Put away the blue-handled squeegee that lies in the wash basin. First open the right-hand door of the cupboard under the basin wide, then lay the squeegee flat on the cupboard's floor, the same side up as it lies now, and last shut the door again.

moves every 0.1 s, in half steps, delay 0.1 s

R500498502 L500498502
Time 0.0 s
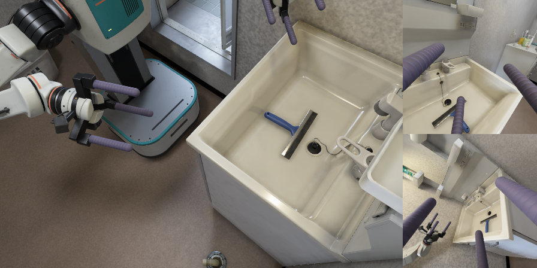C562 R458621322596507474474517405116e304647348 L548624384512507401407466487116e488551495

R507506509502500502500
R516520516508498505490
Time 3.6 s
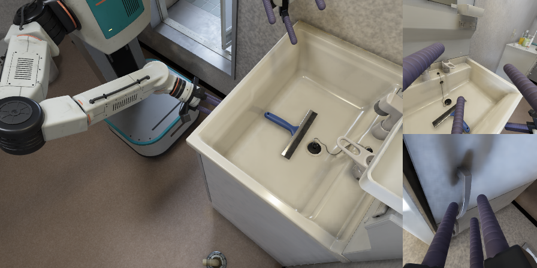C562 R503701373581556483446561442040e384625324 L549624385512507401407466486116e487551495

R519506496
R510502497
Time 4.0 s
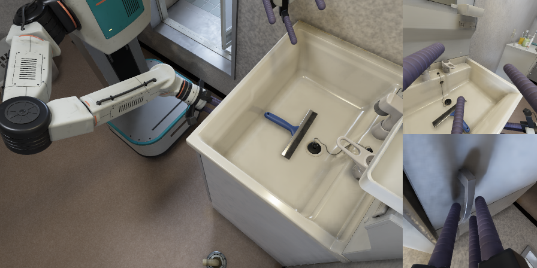C562 R507702372581556483445561442031e388626325 L549624385512507401407466487116e487551495

hold
R500498502500500500469
hold
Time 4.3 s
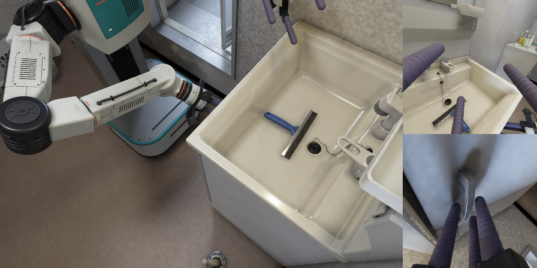C562 R507702372581556483446561442031e388626325 L549624385512507401407466487116e487551495

hold
hold
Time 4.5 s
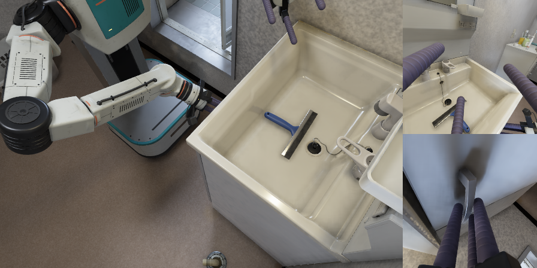C562 R508702372581556483446561442023e388626325 L549624385512507401407466487116e487551495

hold
hold
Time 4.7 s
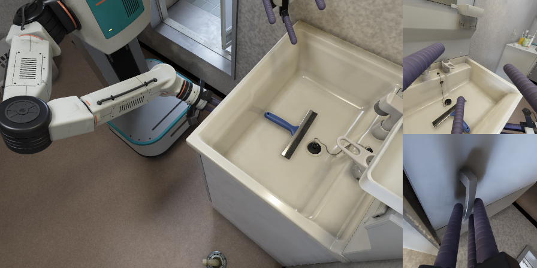C562 R508702372581557484446560442022e388626325 L549624385512507401407466487116e487551495

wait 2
R489498505500496498500
R477496512500488498500
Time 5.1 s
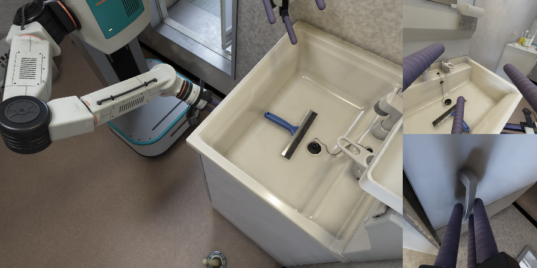C562 R507702372581557484446560441022e388626325 L549624385512507401407466487116e487551495

R464496518500478498500
R452496521500472498500
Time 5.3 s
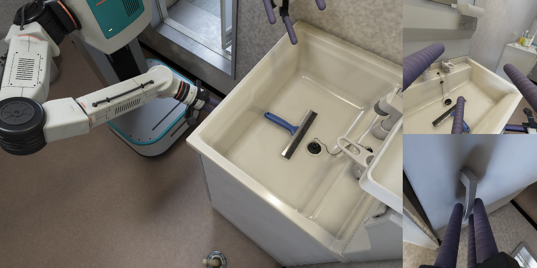C562 R505702374582557489450560438022e385626324 L549624385512507401407466487116e487551495

R443496522500468498500
R442496520500468498500
